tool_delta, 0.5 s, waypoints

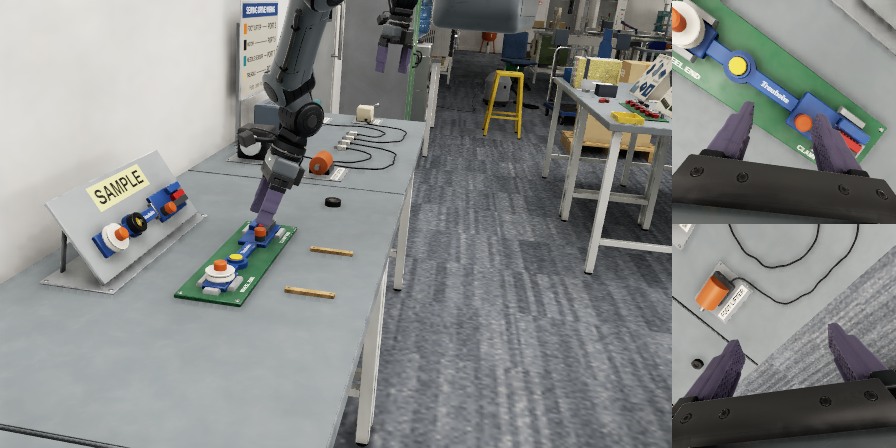R 179 202 1983, -9 100 0, 71 6 70, 94. L -123 420 1223, -34 94 -10, -26 1 97, 65. Base. Camera 508, 2 33 94, 100 -6 0

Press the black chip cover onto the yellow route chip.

R500500500 L389637457477497559501 B500500500
